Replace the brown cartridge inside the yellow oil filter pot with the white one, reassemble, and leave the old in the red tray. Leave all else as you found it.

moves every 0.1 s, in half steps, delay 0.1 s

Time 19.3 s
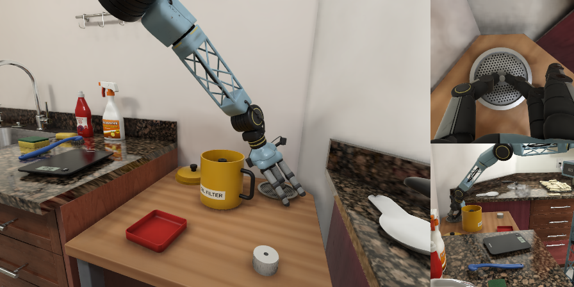C515 R556591435546588509528495404008t500483675i530602674m500514678r470595676e450452385

hold
R500500500
hold
hold
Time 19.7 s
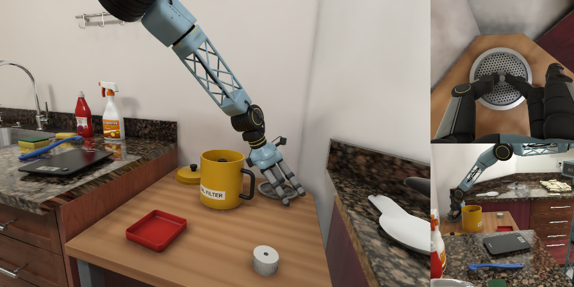C515 R556591435546588509528495404008t500483675i530602674m500514678r470595676e450452385

hold
Rt500508497i500506497m500488495
Rt500504499i500503499m500494498
Rt500499500i500499500m500500501
Ri500497502m500501500
Rt500499500
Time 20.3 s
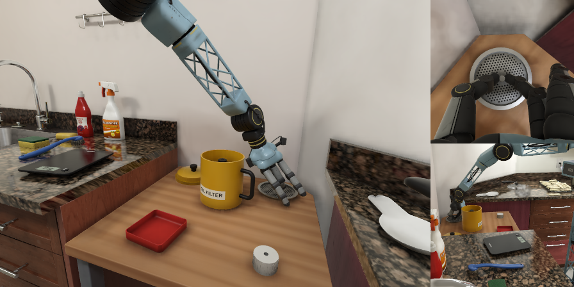C515 R556591435546588509528495404010t500482676i530602674m500515678r470595676e450451385

Rm500501499
Rt500498500i500506496m500503500r500505497
R499498498t500494500i500508495m500507500r500510495
R498488501t500490500i500513492m500510500r500519489
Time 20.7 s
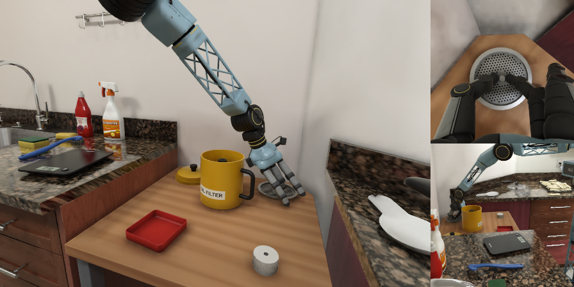C515 R556591435546588509528495404013t500481676i530602674m500517678r470596676e450452385

R498472501t500490500i500517488m500510500r500519488
R493446498501502502500t500493500i500512491r500517488
R485424495501506504500i500506495
R467412489502512511500i500506495m500501500r500507495
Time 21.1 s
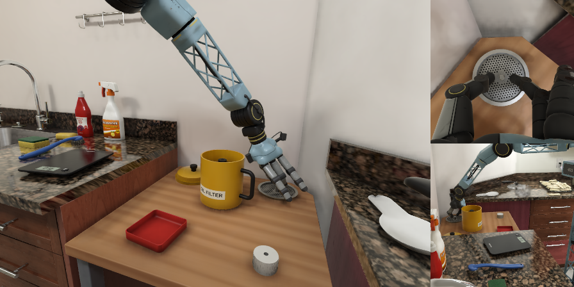C515 R555585435546588509528496404032t500471676i530616664m500527678r470616664e449444386

R449412484503516516500i500507494r500505496
R442412482503520519500
R438414480503522521500i500503497
R432420480501524523500
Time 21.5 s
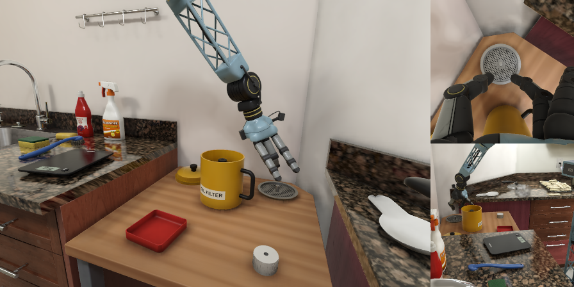C515 R544563431537593507515501401035t500470676i530623658m500528678r470624657e445415386

R426428477501524523500i500502498e484410485
R424442476500526524500i500504496
R422458475498528525500i500504496
R422478475498528525500
